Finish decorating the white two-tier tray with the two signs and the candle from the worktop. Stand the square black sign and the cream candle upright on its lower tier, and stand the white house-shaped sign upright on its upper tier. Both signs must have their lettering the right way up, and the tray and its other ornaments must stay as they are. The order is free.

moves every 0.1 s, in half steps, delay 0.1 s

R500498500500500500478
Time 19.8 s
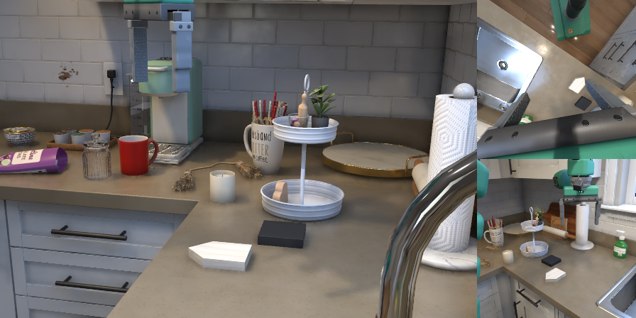C515 R474522427500600500444500583110e417437428

R501506512499506503500
R502518528496516505500
R504530548494524509500
R507540563495530513500
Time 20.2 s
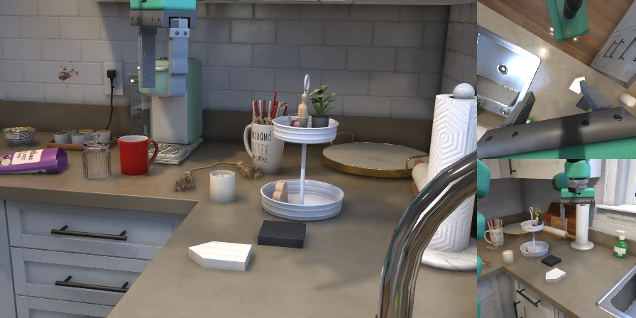C515 R474526433496600497454500589088e421439434

R509548576494538516500
R508554586494544519500
R507558592496548519500
R510560595498548521500
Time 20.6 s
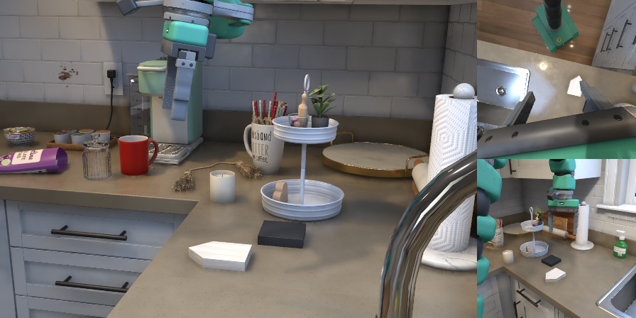C515 R477538452480598497485500599088e435450447

R510556595500548522500
R510556595503550522500
R510552593506548523500
R510552593509548523500
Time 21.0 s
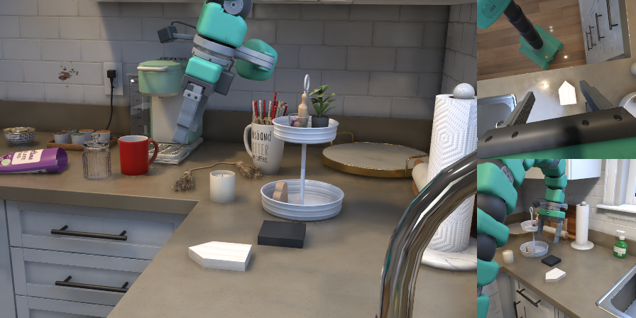C515 R479551473463593507521501598088e450464455

R513548593510548522500
R509548591512548521500
R513544590515550521500
R515544589516550520500
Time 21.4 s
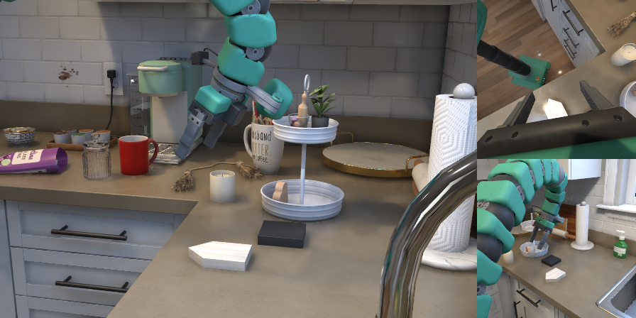C515 R482562493454584529554501584088e462479456

R518538587520548518500
R518538587521548517500
R522536585522550514500
R521532583523550513500
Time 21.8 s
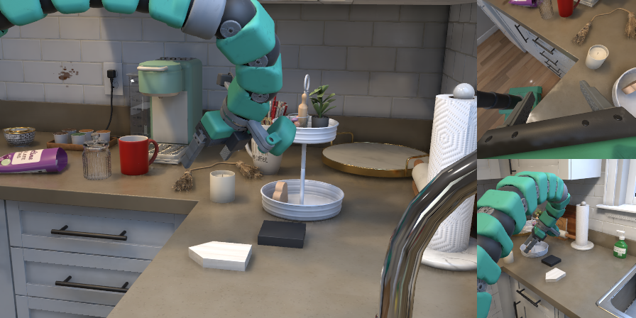C515 R486571512458572555580501560088e466491456

R520530579525548512500
R524528578527548511500
R523524569526544506500
R520522557524540503500
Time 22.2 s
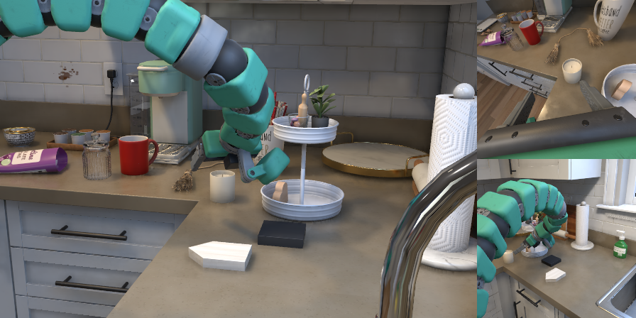C515 R490578530475555579595501530088e466502457

R517514546519534504500
R512512535516526501500
R509506520512516499500
R505500507504508499500
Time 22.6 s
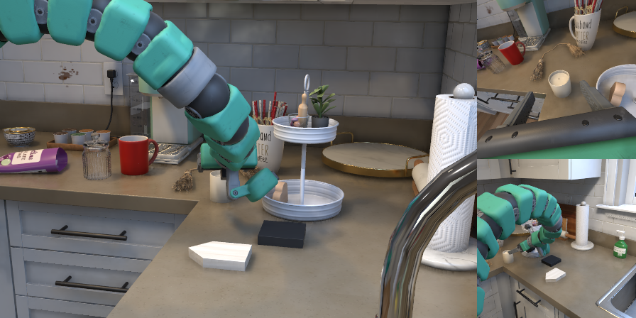C515 R494581538490545589599500511088e464508457

hold
hold
hold
hold
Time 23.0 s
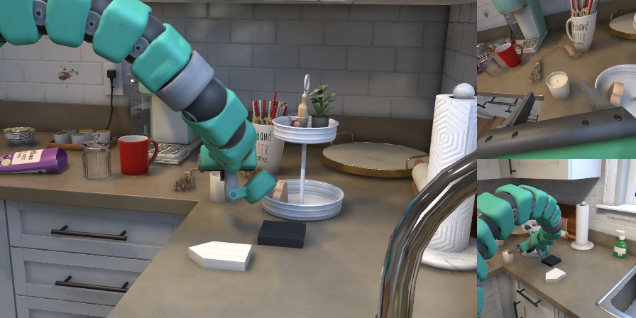C515 R494581538491544589600500510088e464508457

hold
R496494498
hold
hold
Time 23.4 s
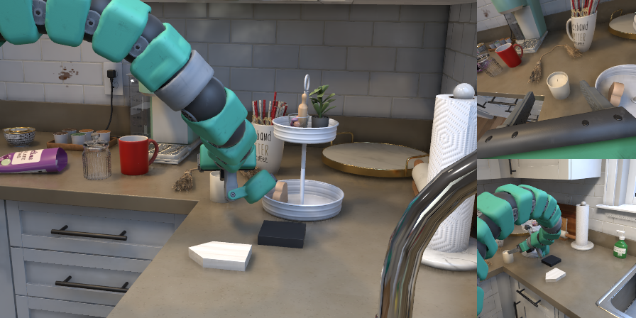C515 R493580538491544589600500510088e463508457

hold
R499506516
R498516533
R498524543499500498500
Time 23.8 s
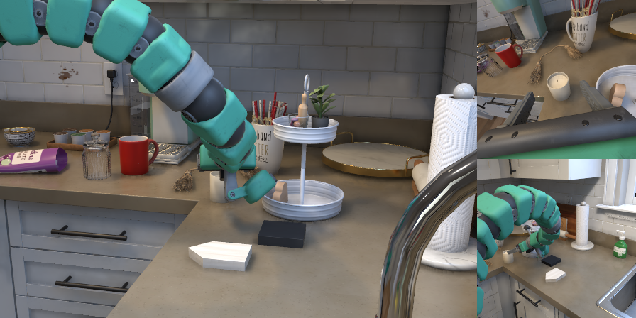C515 R493583541491545589599500510088e464510460

R496526544
R497524541
R496522537
R496520529
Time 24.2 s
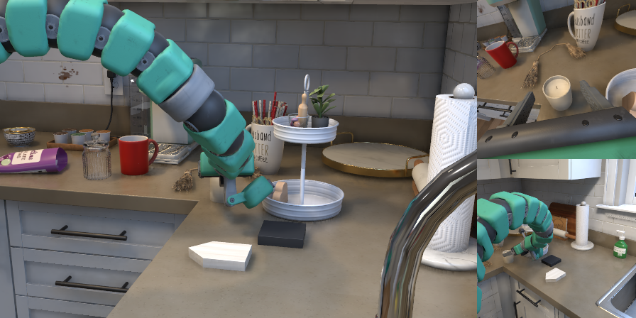C515 R493589550491545589599500510088e463516469

R495518525
R496514519
R497506514
R500500507
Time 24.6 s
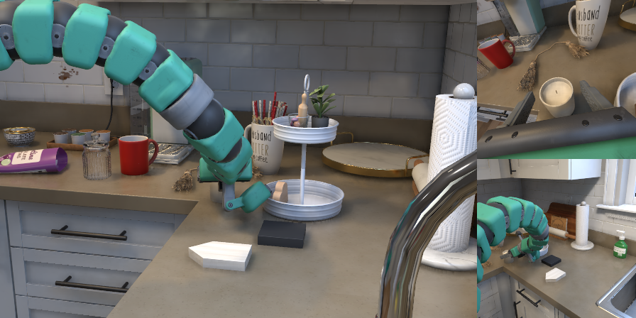C515 R492592555491545589599500510088e463519474

hold
hold
R499496498
hold
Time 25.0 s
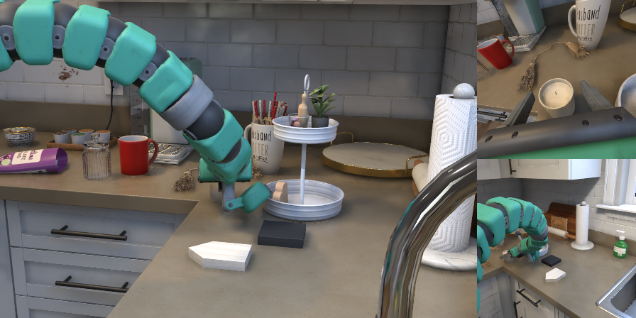C515 R492593555491545589600500510088e463519474

R499496498500500500460
R499496498500500500460
R500498500500500500460
R500498500500500500460
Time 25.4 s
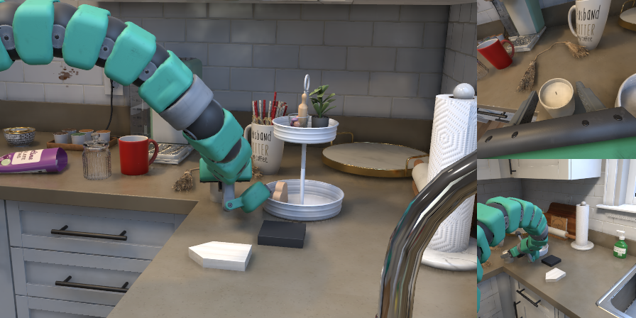C515 R492592555491545589600500510058e463519474

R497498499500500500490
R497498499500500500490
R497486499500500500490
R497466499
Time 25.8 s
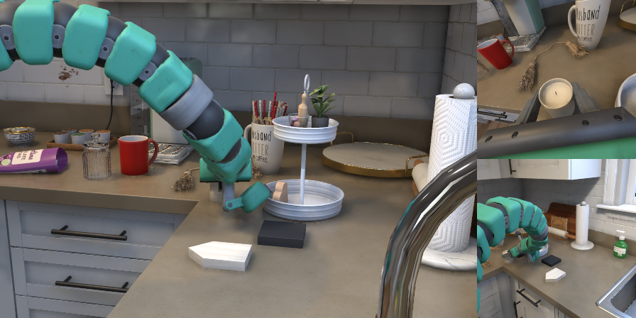C515 R492592555491545589600500510058e463518474

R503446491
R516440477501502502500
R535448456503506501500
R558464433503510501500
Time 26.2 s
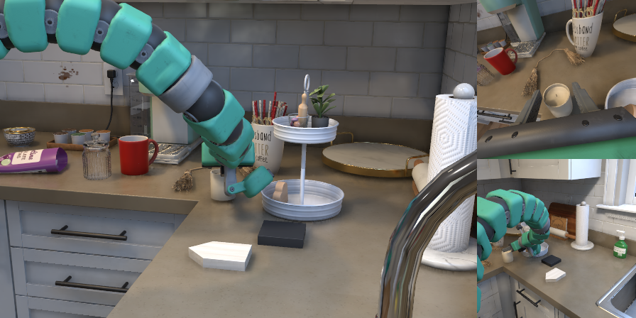C515 R496581550494544589600500507060e463510468

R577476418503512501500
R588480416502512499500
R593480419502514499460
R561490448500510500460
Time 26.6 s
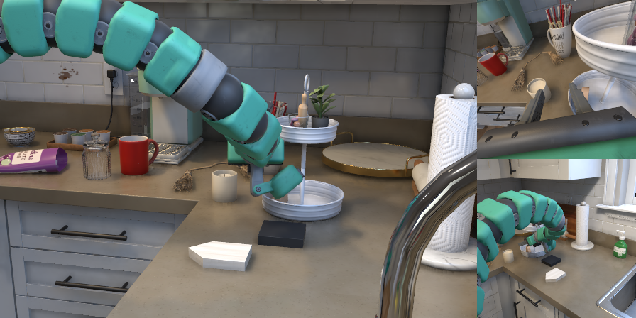C515 R515576532502544590600500498048e468511456

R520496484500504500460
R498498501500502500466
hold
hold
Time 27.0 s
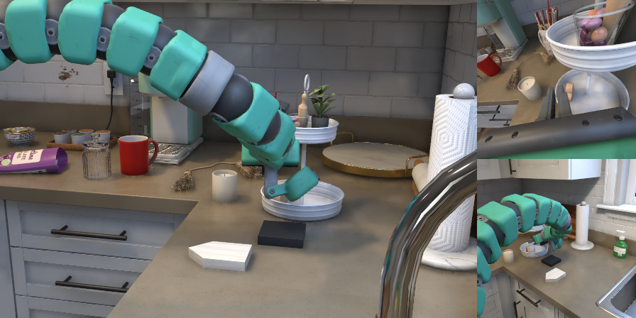C515 R518576530504544590600500496000e469512455

R496498501500500500540
R482500505500498500540
R463502513500494500540
R449506521500490500540
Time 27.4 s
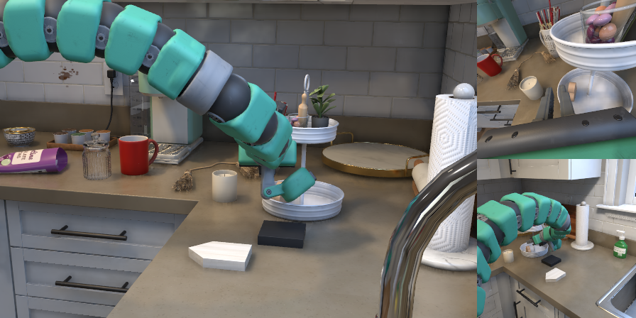C515 R514577532502544590600500498040e468511455

R441508524498490501540
R435508525498490501536
R437506524499488498500
R446504520499488498500
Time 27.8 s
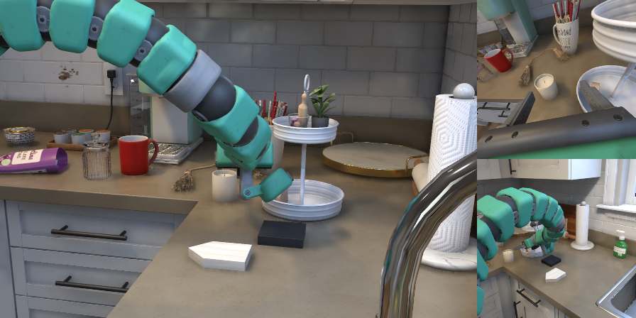C515 R501579537496544590600500505089e465509457

R455506516498490501500
R475502510
R492498503500498500500
hold
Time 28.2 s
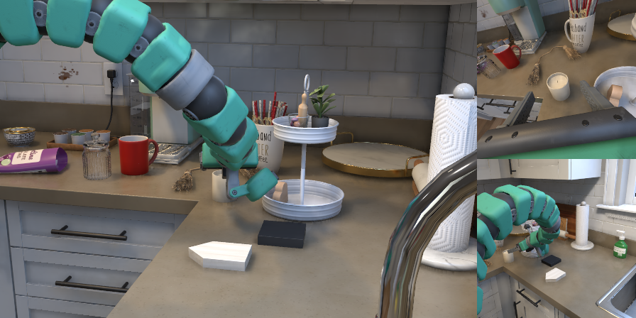C515 R495580540492545589600500509089e463508459

hold
R498512518
R497526538
R495534549
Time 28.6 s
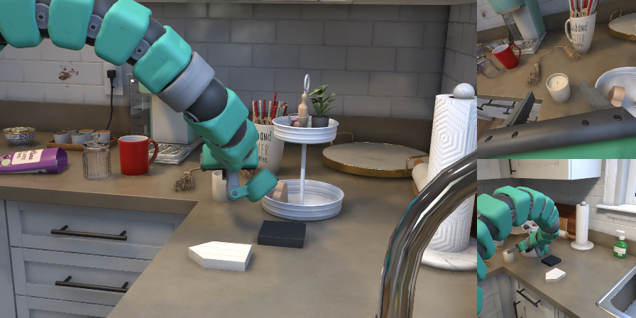C515 R495584544491545589600500510089e464511463

R494532548
R493530543
R494526538
R496518529
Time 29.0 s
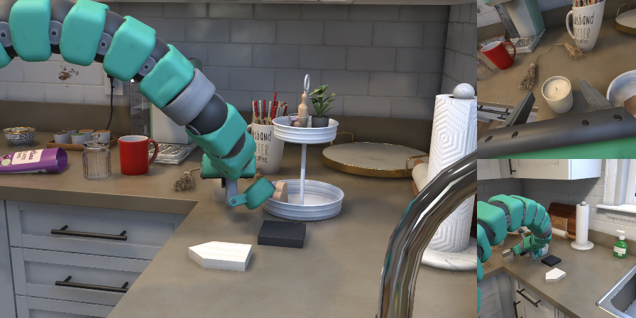C515 R494591553491545589600500510089e463518472

R496510519
R498502508
R499498503
hold
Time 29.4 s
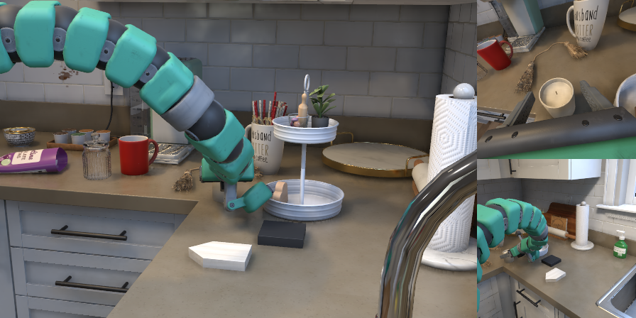C515 R493593556492545589600500509089e463520475

hold
R499496498500500500460
R499496498500500500460
R500496500500500500460
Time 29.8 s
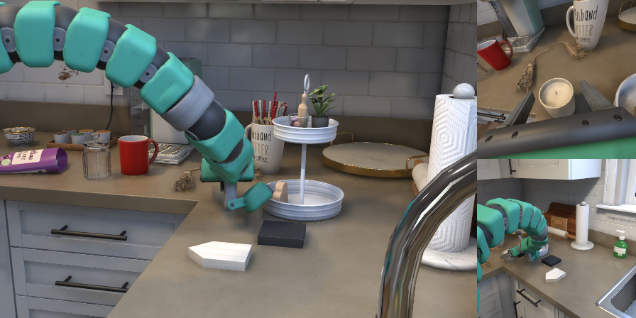C515 R494592556492545589600500509080e463520475

R500496500500500500460
R497498499500500500490
R497498499500500500490
R499494498500500500490
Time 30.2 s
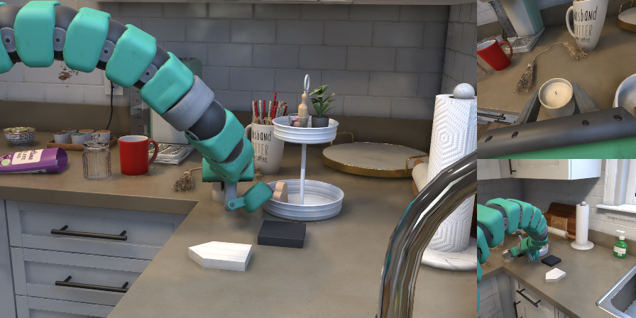C515 R494592556492545589600500509058e463520475

R499476498
R501454497
R510440486502502499500
R525442466502504499500
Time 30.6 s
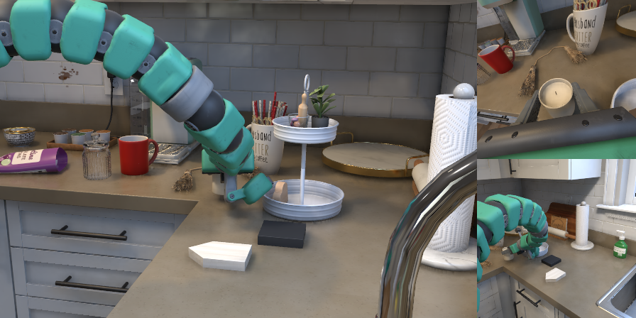C515 R494585555493545589600500508058e462514472

R547456438503508501500
R567470420503510501500
R580478411503512501500
R584480411504512499500
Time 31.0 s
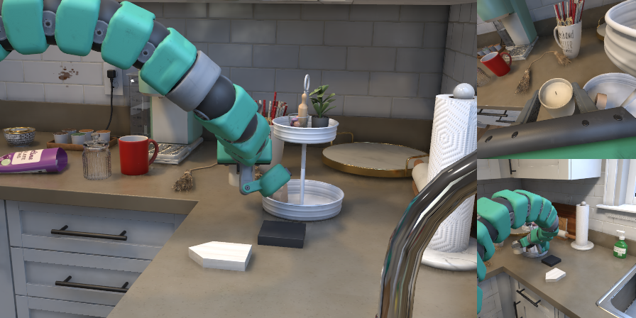C515 R509578539499543590600500501058e466511460

R588484416502514499500
R595484423502514499500
R595486437500514500500
R598488448499514498500
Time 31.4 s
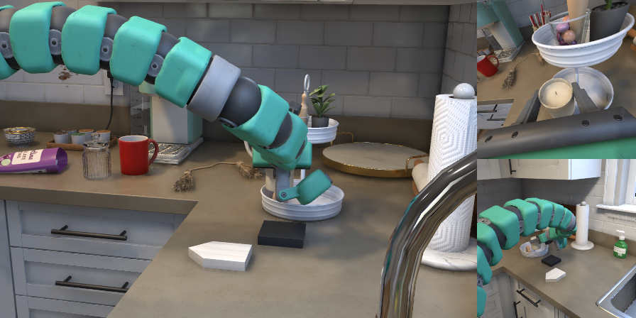C515 R529575522507544590600500492058e473517451

R586496477499512498500
R572502506500510500500
R545508537
R518510548502506499500
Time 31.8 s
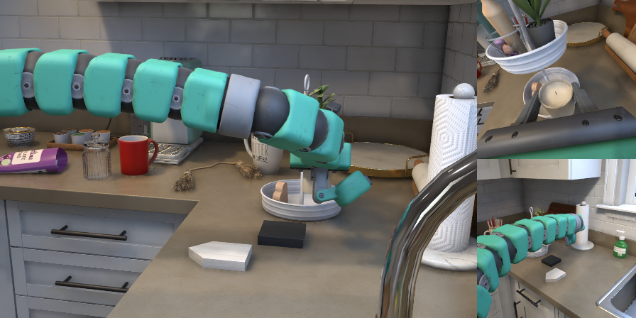C515 R545576522511545588599500487058e480531453

R503504537502504499500
hold
hold
R497496502
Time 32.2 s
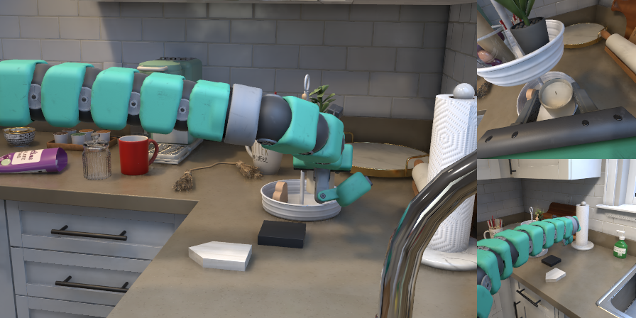C515 R546577527513545588599500486058e480533456

hold
hold
R500498514
R503504529
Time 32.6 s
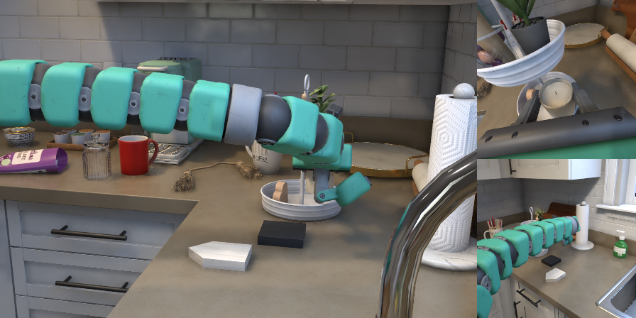C515 R546577528513545588599500486058e480534457

R505518535
R505526528
R501536519503500501500
R502536506e508534490
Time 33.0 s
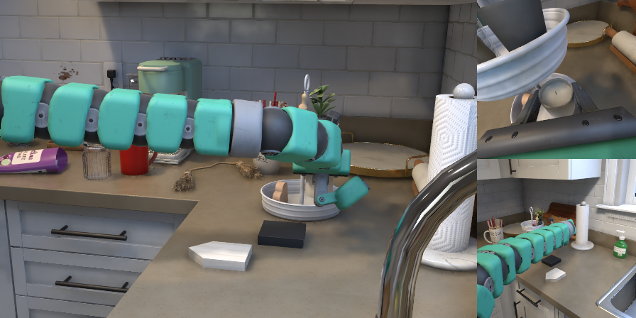C515 R547584535512545588599500486058e481545460

R499530498e505518489
R497526495
R497518499
R499512498
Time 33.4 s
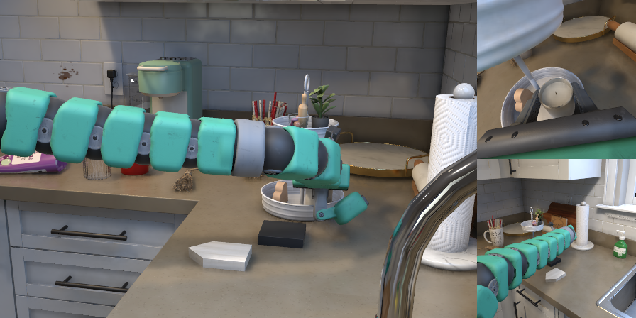C515 R547591534512545589599500486058e482550458

hold
hold
R498498501502500499510
hold
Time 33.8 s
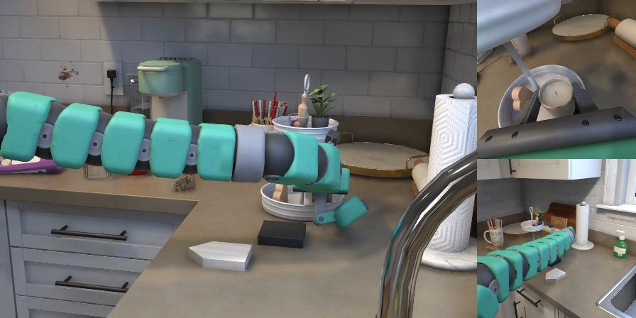C515 R547591534513544589599500486058e482551458

R497498499500500500500
hold
hold
hold
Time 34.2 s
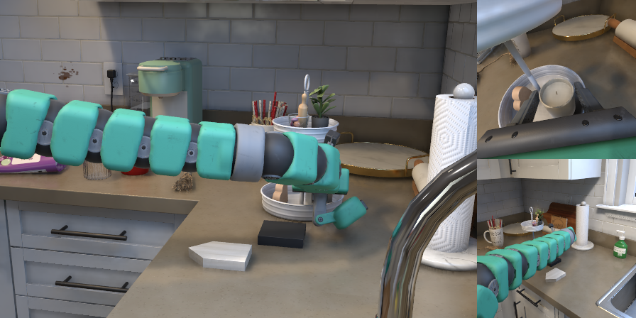C515 R547591535512544589599500486068e482550458

hold
R498486479e503460486
R494476456
R486464434497498499500
R481464430493494500500
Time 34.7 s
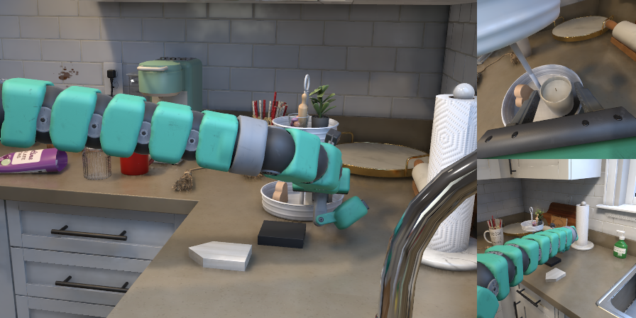C515 R546588528513544589599500486068e482538453

R465476439479482502500
R452492455467468501500
R447500469461462500500
R449504467460462498500
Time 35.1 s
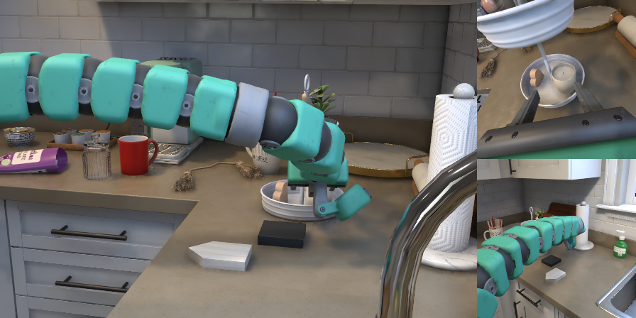C515 R538585517500558581600499501068e482528450

R451504468459462497500
R455506470461464496500
R457506473460464491500
R459504472462464487500
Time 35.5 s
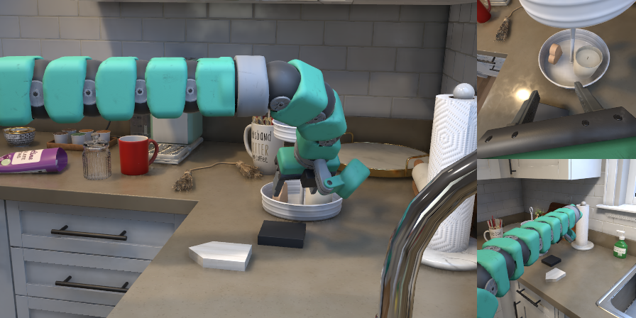C515 R528586511483580558596499528068e481522457

R465502473464464486500
R470502474463464484500
R473502475465464480500
R474498476467464477500
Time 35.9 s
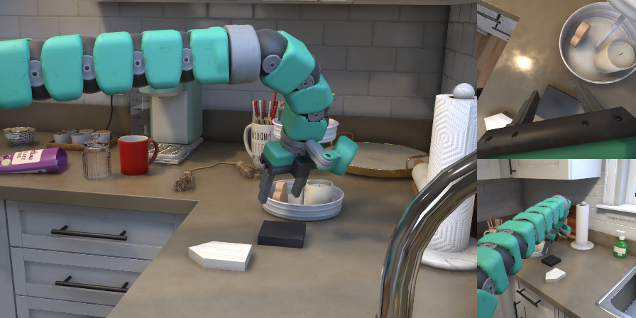C515 R521588506482594530585499553068e476510466

R475498478466464475500
R480500482467464474500
R484498484471464472500
R487496485474464469500
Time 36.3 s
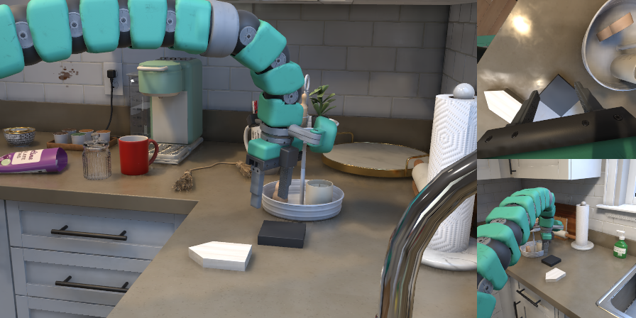C515 R516589501497600504567499574068e466498477

R488496489476464468500
R489496488476466465500
R490496492481466465500
R494494495483468465500
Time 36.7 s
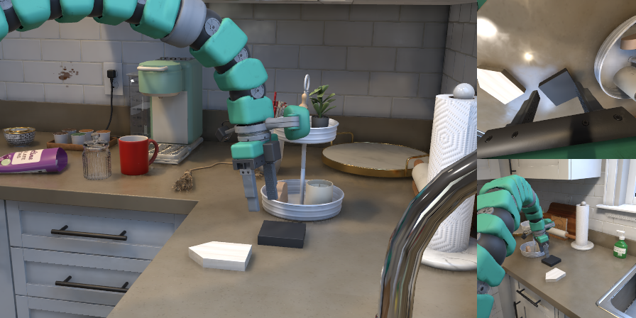C515 R514589498523597489545500589068e451491486

R495496496486472469500
R497494499490474471500
R499496498494478477500
R499498498495484482500
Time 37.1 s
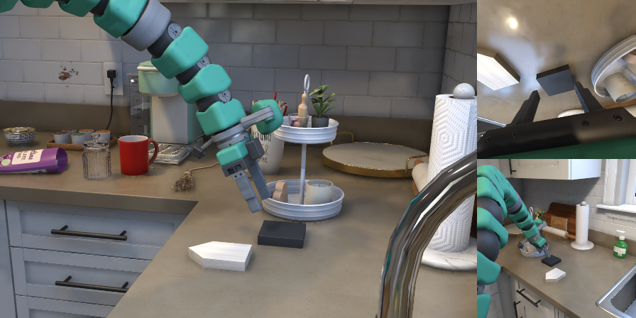C515 R513589498547587488524500597068e439491492

R500496500498492489500
R497498499
hold
hold
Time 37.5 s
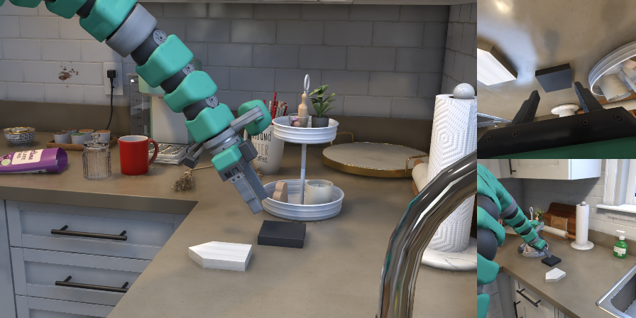C515 R513588498553584490519500598068e436492493

hold
hold
R502506496500500500540
R507516493500500500540
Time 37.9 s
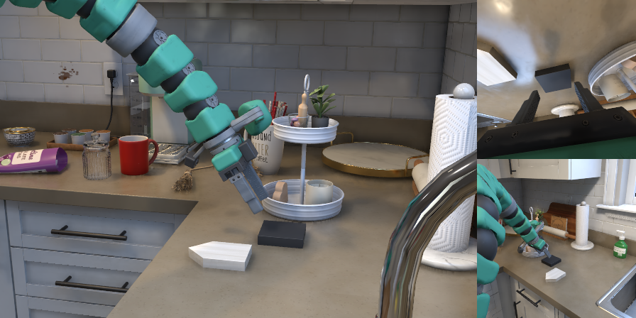C515 R514589497553584489519500598077e436492493

R513524491500500500533
R515528490
R516532489
R516534491
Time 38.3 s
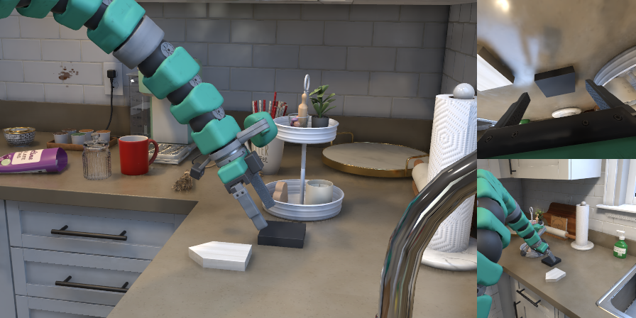C515 R517596495553584489519501598108e441498491

R515532494
R514526495
R509516496
R507512495
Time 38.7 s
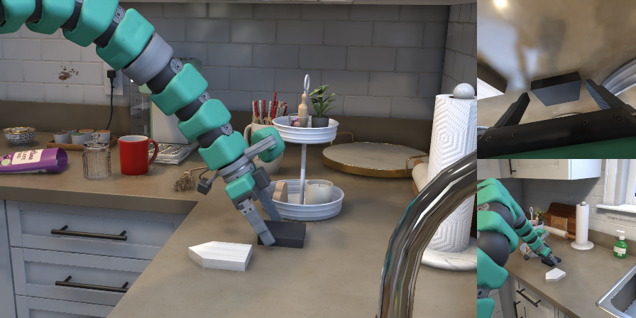C515 R520602495553584489519501598110e444504489

hold
hold
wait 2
R498498501500500500460
R498498501500500500460
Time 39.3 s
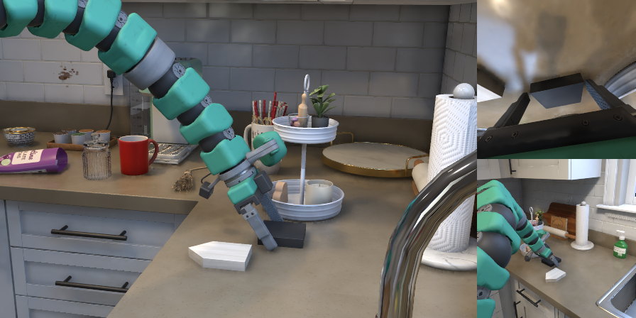C515 R521603494553584489519500598110e445505489

R499498498500500500460
R499498498500500500460
R500498500500500500460
R499498498500500500490
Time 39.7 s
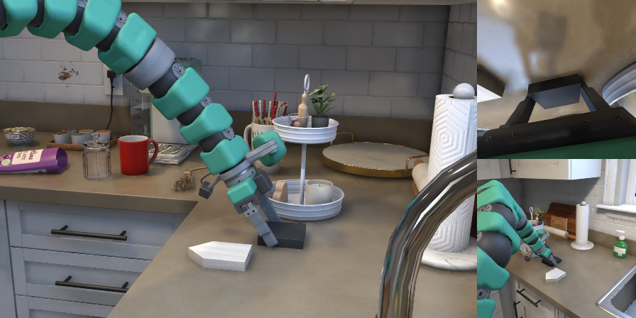C515 R521603494553584490519500598082e445505489

R500486500500502500490
R500468500500502500490
R500450500502504503500
R497442499502512511500
R496450501504522517500
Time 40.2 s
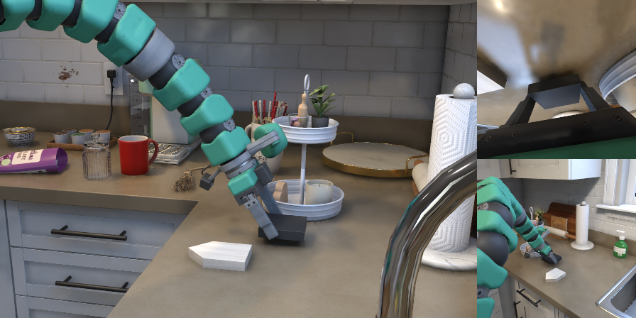C515 R521596494551585489522499598082e445498488

R495468506507532524500
R494482509512538528500
R494488509516540530500
R491488508519542531500
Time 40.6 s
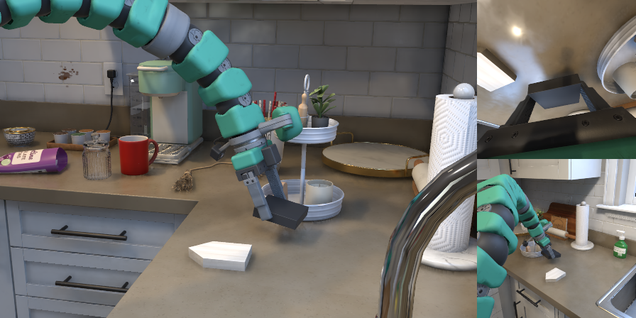C515 R519591496530594485546500589082e455496484

R495486511519542528500
R493486512523542526500
R496486512524542525500
R496484512526540524500
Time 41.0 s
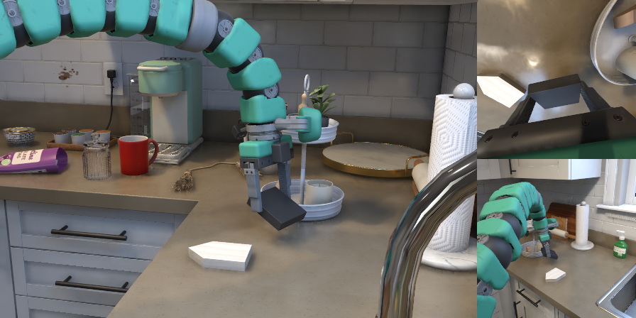C515 R518588498506600494572500570082e465498477

R497484517528540520500
R496484515530542518500
R498480518530542516500
R502482518532542512500
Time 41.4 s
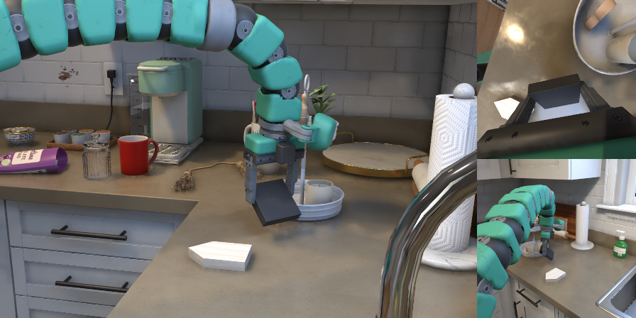C515 R517585502492598516590500544082e470499469

R501480519534540511500
R500480514533540509500
R504480517533540506500
R503480515534540503500
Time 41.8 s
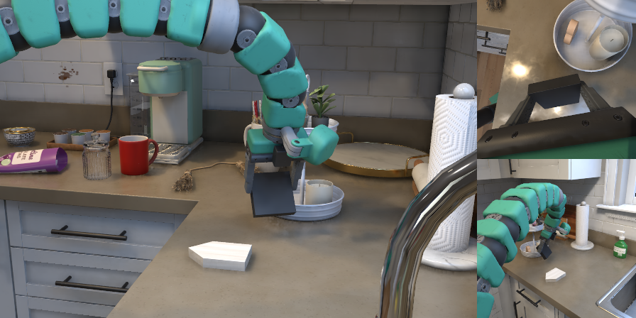C515 R518582506494590543599500514082e470496460

R507476514533542499500
R507476514532540497500
R508478512533540495500
R510476510532540493500
